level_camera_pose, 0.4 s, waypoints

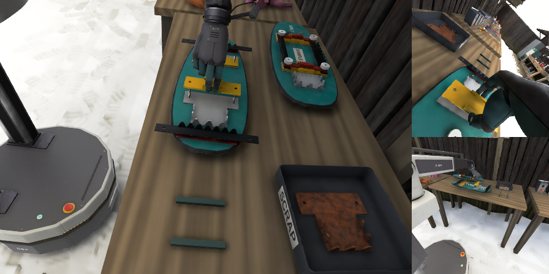R 59 390 550, 0 100 -1, -13 -1 -99, 40, tips 15 16 122, 23 70 123, 6 72 122, -8 29 64, -17 31 56. Base. Camera 1338, 8 73 68, 99 -10 0
R515598387500600499487499401040t500500500i500500500m500500500r500500500l500500500 B500500500

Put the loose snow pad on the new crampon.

R515600387500600499487499401025t501510499i500492499m500497500r500500499l501500501
